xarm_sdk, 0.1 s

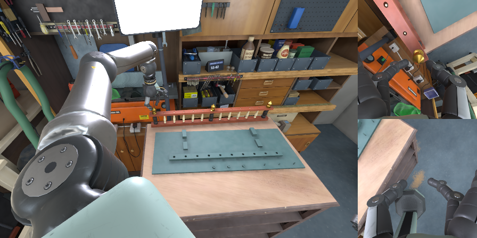R 533 -203 219, 43 -1 -90, -1 -100 0, 40, tips 0 -30 145, 23 102 129, 0 28 147, -23 103 129. L 478 690 161, 0 1 -100, -96 -29 -1, 33, tips 0 26 145, 23 -103 129, 0 -25 147, -23 -103 129. Base. Head 48 42. Camera 112 65 701, 49 55 -67, 74 -67 0
right.set_servo_cartesian([533.3, -202.8, 219.1, 179.8, -25.3, -0.8])
right.set_gripper_position(270)
right.move_thumb(0.0, -29.7, 144.9)
right.move_index(23.0, 102.5, 129.1)
right.move_middle(0.0, 28.2, 146.6)
right.move_ring(-23.0, 102.6, 129.1)
left.set_servo_cartesian([477.9, 689.6, 161.3, -179.6, 0.5, -73.2])
left.set_gripper_position(225)
left.move_thumb(0.0, 26.4, 144.6)
left.move_index(23.0, -102.8, 128.9)
left.move_middle(0.0, -24.6, 146.6)
left.move_ring(-23.0, -102.7, 129.0)
base.move(0.0, 0.0, 0.0)
head.move(48.0, 42.0)

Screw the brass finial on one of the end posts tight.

right.set_servo_cartesian([533.2, -203.1, 219.8, 179.8, -25.3, -0.8])
right.set_gripper_position(272)
right.move_thumb(0.0, -29.3, 144.9)
right.move_index(23.0, 102.5, 129.0)
right.move_middle(0.0, 28.9, 146.5)
right.move_ring(-23.0, 103.0, 129.4)
left.set_servo_cartesian([477.2, 690.8, 152.8, -179.8, 0.1, -46.5])
left.set_gripper_position(229)
left.move_thumb(0.0, 26.5, 144.5)
left.move_index(23.0, -103.1, 129.4)
left.move_middle(0.0, -24.7, 146.5)
left.move_ring(-23.0, -102.8, 128.9)
